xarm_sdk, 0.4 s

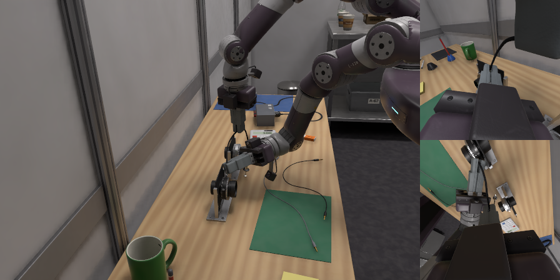R 527 -33 207, -3 -9 -100, 93 -38 1, 3. L 545 46 120, 73 68 -10, 62 -72 -32, 6. Base. Camera 397 925 632, 20 -88 -43, -98 -20 -5
right.set_servo_cartesian([526.5, -32.9, 207.4, 179.7, 5.7, 67.8])
right.set_gripper_position(26)
left.set_servo_cartesian([545.1, 45.8, 120.1, -107.8, -70.4, -30.4])
left.set_gripper_position(50)
base.move(0.0, 0.0, 0.0)

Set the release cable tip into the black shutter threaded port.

right.set_servo_cartesian([527.0, -31.4, 208.6, 179.7, 5.7, 67.8])
right.set_gripper_position(0)
left.set_servo_cartesian([546.6, 47.5, 121.0, -107.6, -70.3, -30.5])
left.set_gripper_position(0)
base.move(0.2, -0.2, 0.0)
